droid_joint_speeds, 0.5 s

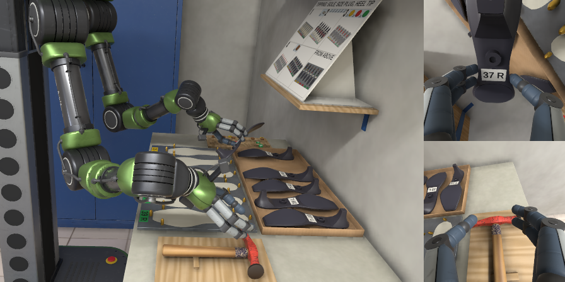R joints 57 20 96 71 -111 46, 535 -563 913, 82 0 -58, -2 -100 -3, 56, tips 0 -37 146, 12 36 147, -12 36 147. L joints -39 15 106 -37 -103 -12, 610 -54 912, 88 -17 -44, -21 69 -69, 51, tips 0 33 145, 12 -33 146, -12 -36 146. Torso joints 521. Base. Camera 374 -1227 1321, 12 94 -33, 99 -9 9

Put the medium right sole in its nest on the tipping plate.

[0.00, 0.00, 0.00, 0.00, 0.00, 0.00, 0.55, 0.000, 0.000, 0.000, 0.000, 0.000, 0.000, 0.000, 0.000, 0.000, -0.03, -0.07, 0.10, 0.58, 0.08, 0.89, 0.72, 0.000, 0.000, 0.000, 0.000, 0.000, 0.000, 0.000, 0.000, 0.000, 0.000, 0.000, 0.000, 0.000]
